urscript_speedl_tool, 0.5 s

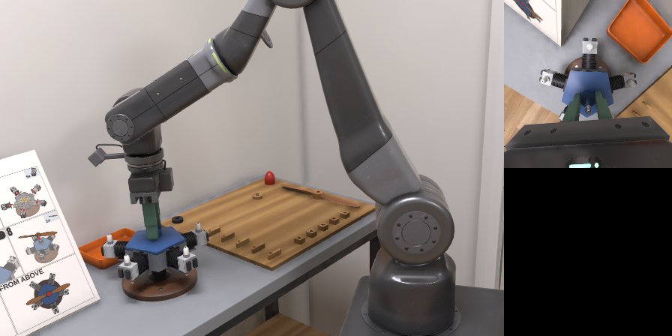R -212 492 1093, 1 100 0, 0 0 100, 27. Base. Camera 1424, -2 33 94, 100 6 0

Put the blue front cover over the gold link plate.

speedl(in_tool([0.000, 0.000, 0.001, 0.00, 0.00, 0.00]), a=5)
rq_move(167)
set_base([0.000, 0.000, 0.000])
